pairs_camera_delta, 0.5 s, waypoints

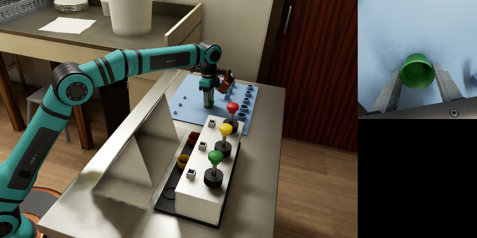R 135 -84 1337, 6 84 54, 43 -51 74, 48. Base. Camera 748, 3 -81 -58

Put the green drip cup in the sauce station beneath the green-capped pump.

position x=-46 y=-46 z=-181 rotation rx=+1.4 ry=-8.6 rz=-3.4 grip=-6 | base forward=+0 left=+0 turn_left=+0.0
